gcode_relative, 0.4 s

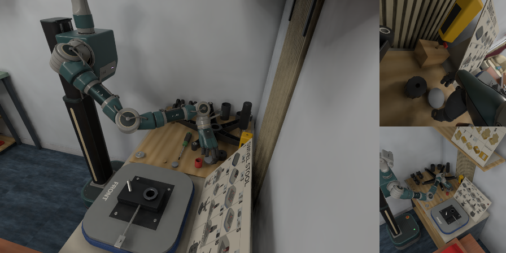R 665 -115 764, 0 0 -100, 57 -82 0, 67, tips 15 6 125, 24 87 125, 6 88 125, -10 40 66, -21 39 59. Base. Camera 741 -842 1429, -20 80 -57, 97 25 2

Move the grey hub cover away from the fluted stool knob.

G91 G1 X0.1 Y0.4 Z-15.7 A0.0 B0.0 C0.0 S66.7
